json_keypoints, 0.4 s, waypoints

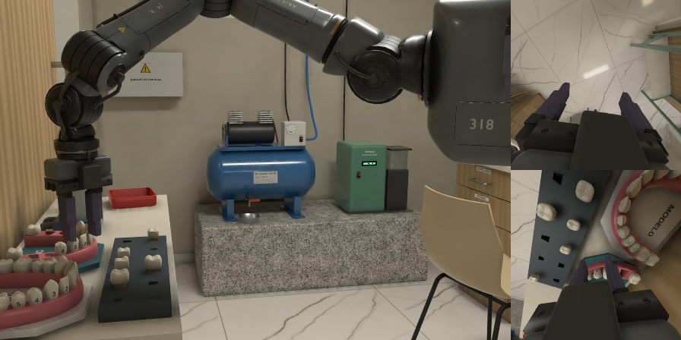R 352 -667 83, 0 0 -100, 94 -34 0, 34. L 321 12 319, 0 0 -100, 0 -100 0, 94. Base. Camera 1015 -56 333, -90 -40 -17, -41 91 0
{"right": {"points": [351.9, -667.3, 202.7, 326.5, -657.9, 82.8, 377.3, -676.0, 82.7]}, "left": {"points": [320.8, 12.1, 439.5, 320.8, -44.8, 319.5, 320.6, 69.2, 319.5]}, "base": [0.0, 0.0, 0.000]}

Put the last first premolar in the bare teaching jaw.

{"right": {"points": [350.6, -640.6, 202.0, 327.3, -654.8, 82.1, 373.3, -626.5, 81.9]}, "left": {"points": [320.8, 12.2, 439.6, 320.8, -44.8, 319.5, 320.7, 69.2, 319.6]}, "base": [0.1, 0.0, 0.000]}
